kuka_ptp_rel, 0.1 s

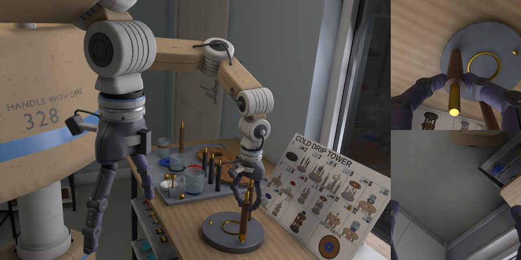R joints 123 22 -102 104 -84 30 80, 366 -183 398, 0 0 -100, 0 100 0, 126, tips 0 -74 146, 0 74 147. L joints 92 38 -119 82 -63 5 115, 424 344 150, 0 0 -100, -94 34 0, 14, tips 0 15 145, 0 -16 146. Torso joints 658. Base. Camera 627 -567 687, -36 88 -33, 92 39 5

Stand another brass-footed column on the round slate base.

L: PTP_REL {A1 -0.38, A2 -0.21, A3 -0.03, A4 -0.46, A5 0.27, A6 -0.05, A7 -0.17}
L: GRIP(0.0)
